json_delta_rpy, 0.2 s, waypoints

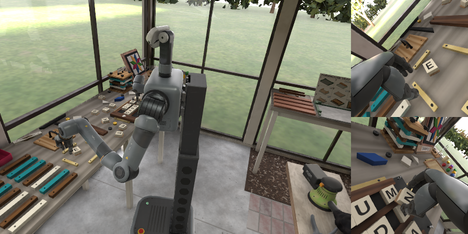R 332 -623 923, 0 0 -100, 19 -98 1, 35, tips 18 21 123, 26 72 124, 6 72 124, -14 42 57. L 551 120 935, 0 0 -100, -81 59 0, 45, tips 17 -16 124, 26 -77 125, 6 -78 125, -13 -40 67. Base. Camera -53 1026 1744, 3 -86 -51, -99 -8 8

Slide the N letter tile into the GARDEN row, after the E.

{"right": {"position": {"x": -12.5, "y": -16.6, "z": -0.8}, "rotation": {"roll": 0.0, "pitch": 0.0, "yaw": -9.8}, "grip": 0.21, "thumb": {"thumb_x": 1.7, "thumb_y": 19.1, "thumb_z": -4.1}, "index": {"index_x": -0.9, "index_y": -9.8, "index_z": -2.1}, "middle": {"middle_x": 0.0, "middle_y": -10.2, "middle_z": -3.0}, "ring": {"ring_x": 0.2, "ring_y": -0.4, "ring_z": 0.2}}, "left": {"position": {"x": -0.1, "y": 0.0, "z": -0.1}, "grip": 0.47, "thumb": {"thumb_x": -0.1, "thumb_y": 0.6, "thumb_z": 0.0}, "index": {"index_x": -0.1, "index_y": -0.1, "index_z": 0.0}, "middle": {"middle_x": 0.0, "middle_y": 0.6, "middle_z": -0.1}, "ring": {"ring_x": 0.0, "ring_y": 0.0, "ring_z": 0.1}}}
